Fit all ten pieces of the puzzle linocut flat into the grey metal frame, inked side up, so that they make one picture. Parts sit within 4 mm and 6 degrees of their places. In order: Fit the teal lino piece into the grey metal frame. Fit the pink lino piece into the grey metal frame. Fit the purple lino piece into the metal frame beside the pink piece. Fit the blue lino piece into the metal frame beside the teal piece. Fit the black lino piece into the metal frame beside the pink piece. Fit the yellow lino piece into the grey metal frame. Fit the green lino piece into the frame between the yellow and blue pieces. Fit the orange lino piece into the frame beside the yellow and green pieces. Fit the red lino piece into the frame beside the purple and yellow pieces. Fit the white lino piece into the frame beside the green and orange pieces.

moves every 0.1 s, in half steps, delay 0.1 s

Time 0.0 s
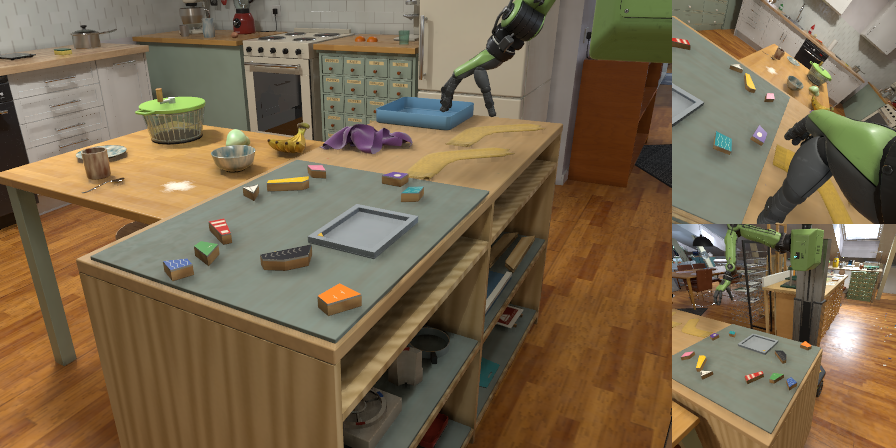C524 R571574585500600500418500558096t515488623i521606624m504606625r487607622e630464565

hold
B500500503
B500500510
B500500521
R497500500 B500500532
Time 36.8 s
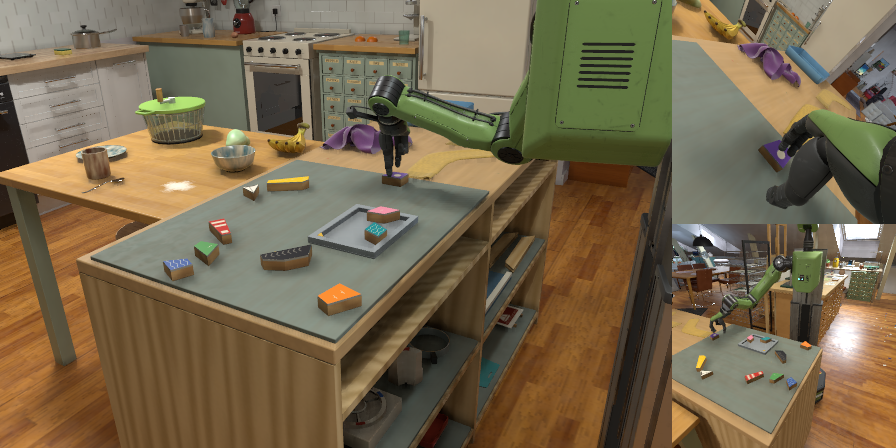C524 R529608594504600500534498594052t515513625i523580625m506581626r490540566e586578546

R516496534503520501500
R511498517502510499500
hold
hold
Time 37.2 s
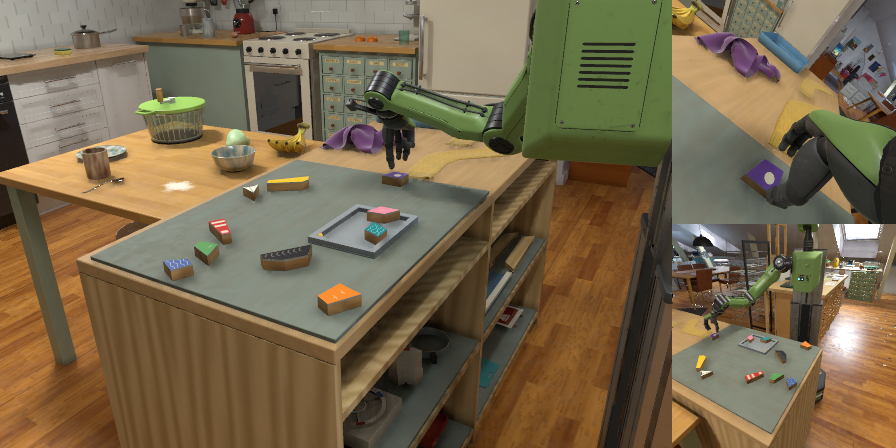C524 R532608601504600501546497589052t515513625i523580625m506581626r490540566e584576548

hold
R499510498501500502500
R497524499
R498536501499500503500
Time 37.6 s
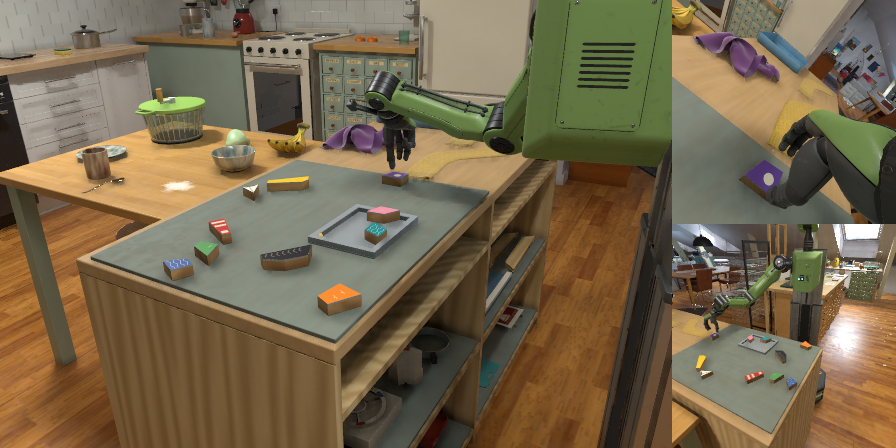C524 R532609601504600502546497589052t515513625i523580625m506581626r490540566e585577547

R500542500499500503500t500504500i500496500m500495500
R502534499t500505500i500495500
R500522500498500501500i500495500m500494500
Rt500505500i500495500m500494500
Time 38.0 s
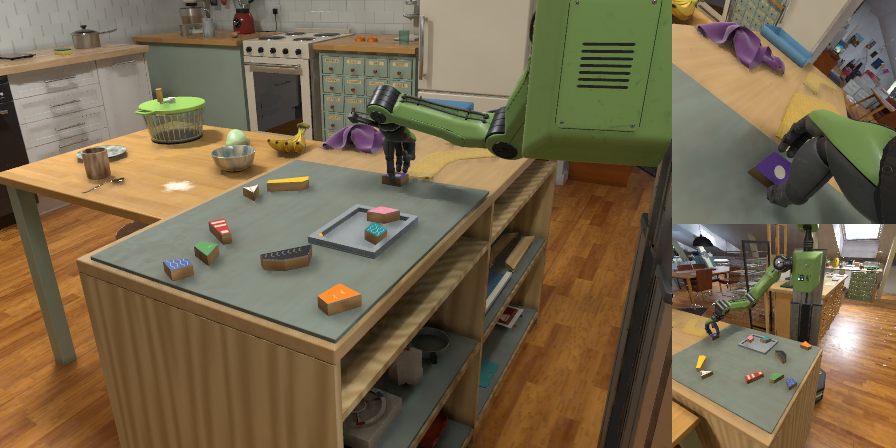C524 R532617601502600501546499589044t515517625i523576626m506577626r490540566e585579546

R499502498t500504500i500495500m500494500
Rt500505500i500495500m500494500
Rt500503499i500499500m500498499
R500500500t501509498i500497499m500496498r500500499
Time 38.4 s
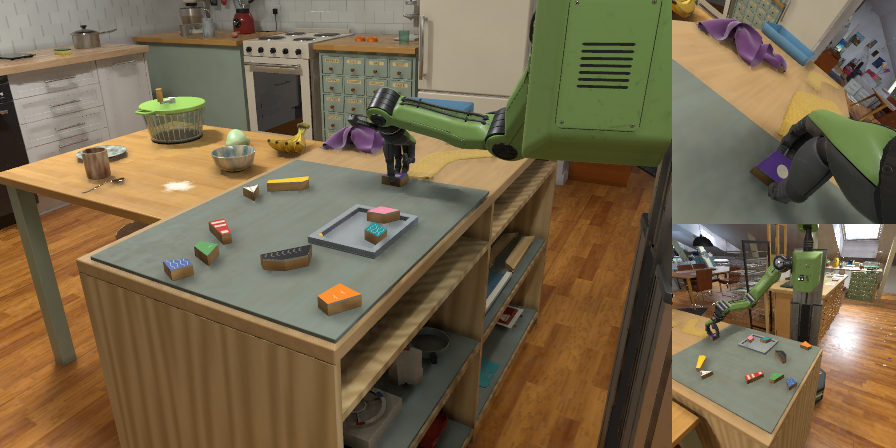C524 R531618601502600500546499589038t515519625i524572626m506572626r490540566e585579545

Rt501514497i500495499m500494498r500500497
Rt501516497i499493499m500493498
Ri499492498m500492497r500500497
R499498498r500500497
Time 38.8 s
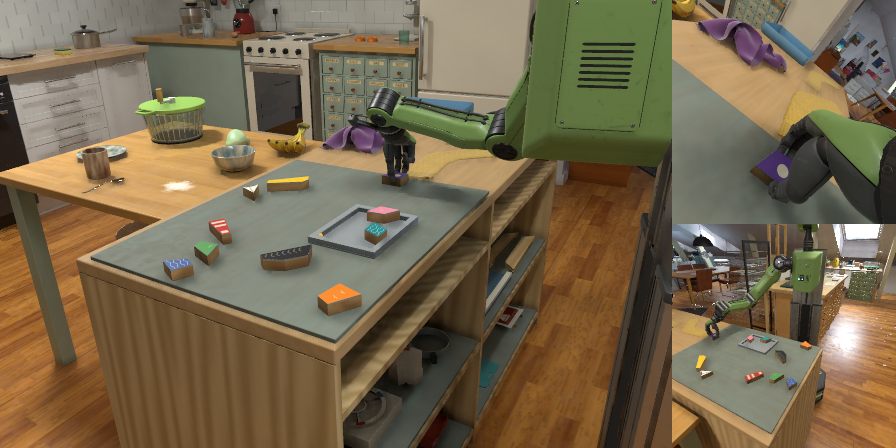C524 R532618601502600500546499589036t515520624i524572626m506572626r490540563e585579545

R500490500
R500478500502500499500m500492498r500501497
R498462501504498499500
R496454501506494500500r500501497
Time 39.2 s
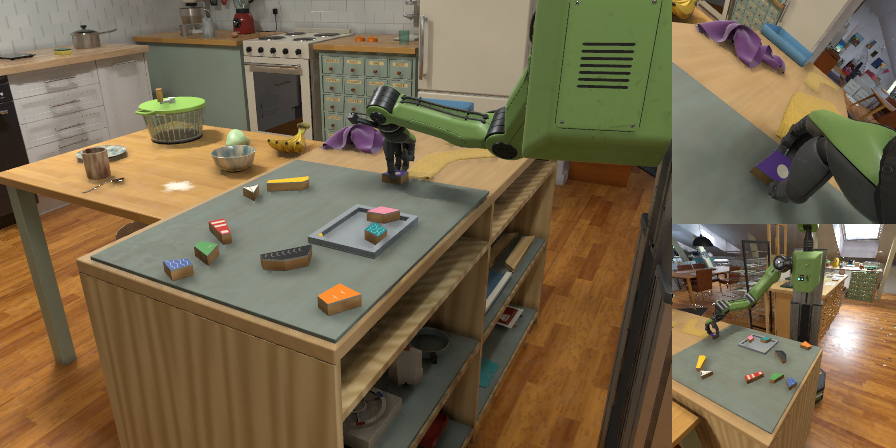C524 R531615601502600501546498589036t515520624i524571625m507572625r490541560e585578546

R494456502511484500500
R491466499514474503500
R484480493520460507500i499493499r500501498
R481490490523450510500
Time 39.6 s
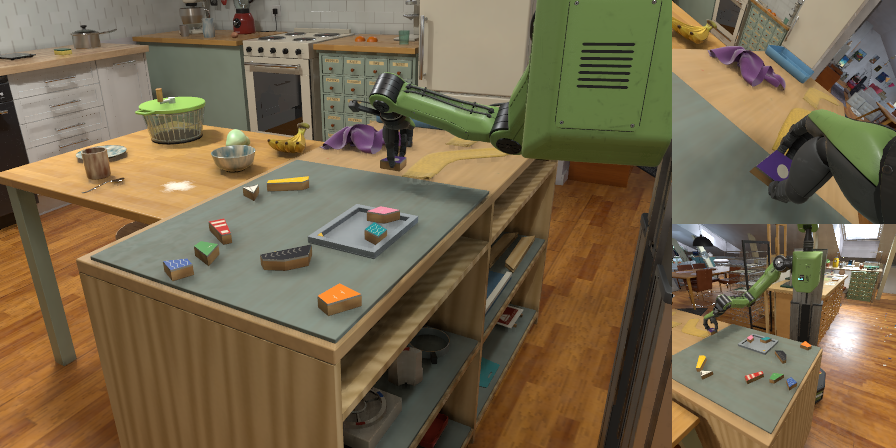C524 R530606602500599510532490594036t515520624i524571625m507572625r490541557e592576548

R477494486523446510500
R475492482523444508500
R476490477523442508500
R477490475520442507500
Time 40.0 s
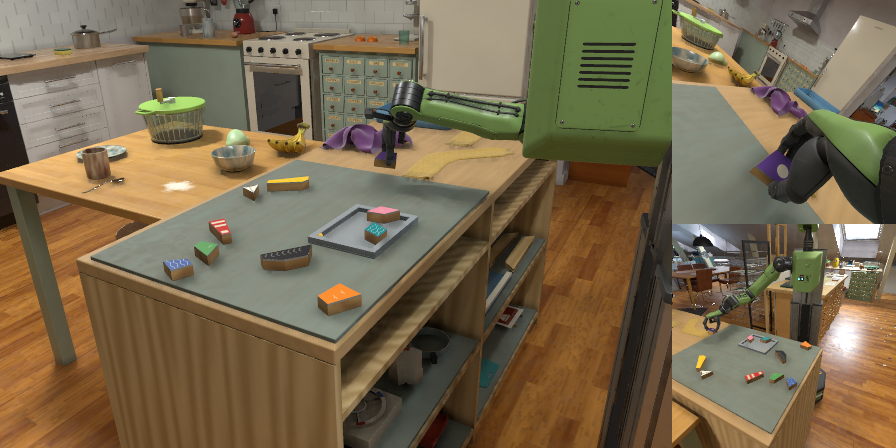C524 R524604599486596525493474596036t515520624i523572625m507572625r490542556e608572550

R475490471519442503500
R475490469516440502500
R476488467515440500500
R478488466513440499500
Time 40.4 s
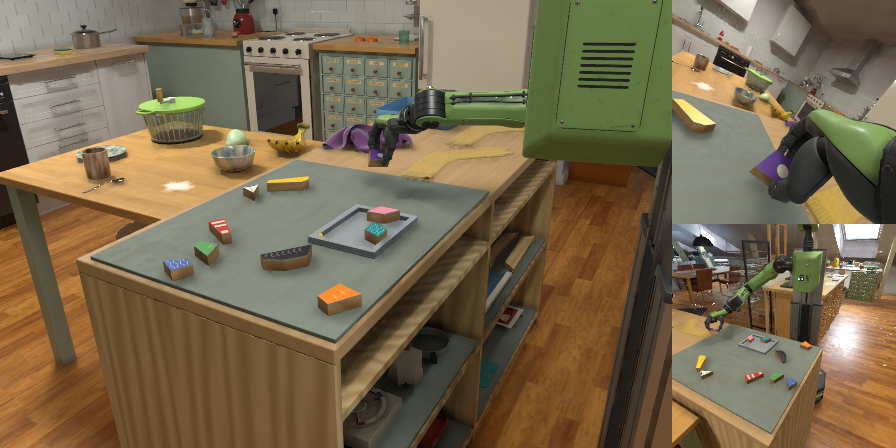C524 R519601593472591529454460579036t515520624i523572625m507572625r490542556e619559555

R479486463512440497500
R481486463510440494500
R481484463510438492500
R481482463507438491500
